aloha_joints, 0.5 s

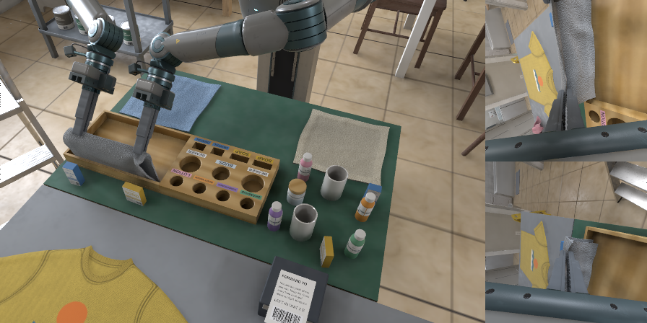R joints 81 57 -86 112 -140 61 -25, 749 -321 883, 76 3 -65, -65 -2 -76, 5. L joints 100 -5 -111 85 51 -75 15, 744 -141 884, 76 3 -65, -65 -2 -76, 4. Torso joints 591. Camera 1239 329 1579, -61 -24 -76, -38 92 2
[1.745, -0.096, -1.944, 1.481, 0.882, -1.313, 0.267, 0.03, 1.407, 0.998, -1.497, 1.952, -2.441, 1.067, -0.439, 0.04, 0.591]

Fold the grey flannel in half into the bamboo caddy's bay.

[1.743, -0.095, -1.946, 1.508, 0.872, -1.330, 0.290, 0.04, 1.396, 1.012, -1.496, 1.979, -2.459, 1.073, -0.423, 0.04, 0.591]
